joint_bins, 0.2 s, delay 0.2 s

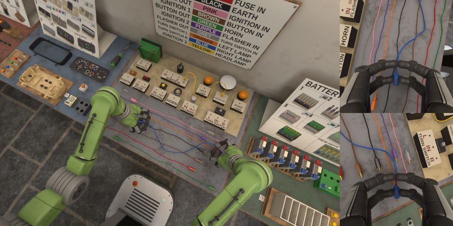R joints 16 -21 69 62 61 -119 44, 533 -232 55, 30 28 -91, 93 -28 22, 0, tips 19 -8 131, 18 5 131, -18 11 130, -18 -12 130. L joints 2 -21 65 70 72 -134 65, 489 119 59, 13 -36 -93, -98 -17 -7, 0, tips 18 8 131, 18 -5 131, -18 -12 130, -18 11 130. Torso joints 726. Base. Camera 359 -88 790, 29 16 -94, 46 -89 -1

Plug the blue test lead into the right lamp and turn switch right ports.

133 135 118 127 131 155 124 0 128 129 127 128 126 126 128 126 126 128 129 128 124 135 119 128 128 156 123 0 128 127 127 128 129 127 128 129 127 128 127 127 128 128 128 128
